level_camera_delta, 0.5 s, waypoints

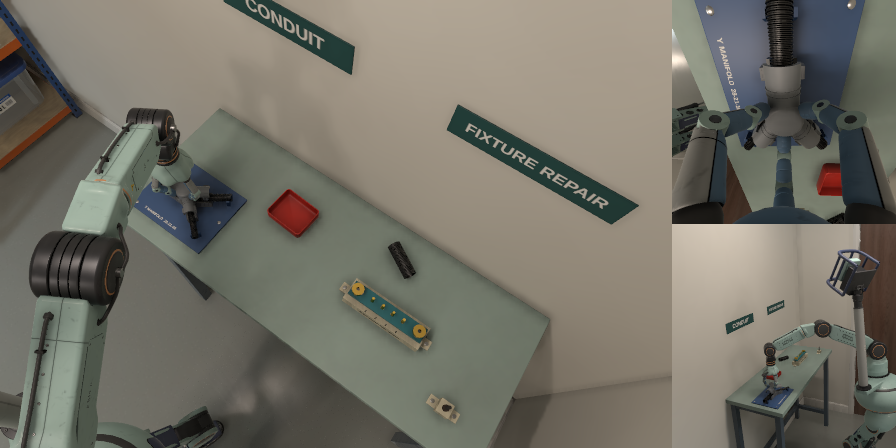R -331 1000 545, 0 100 0, 92 1 39, 36, tips 0 -25 146, 23 13 146, -23 14 146. Base. Camera 1079, 4 91 42, 100 -5 0

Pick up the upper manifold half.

R499515499498501497485t500509496i487492494m514492494
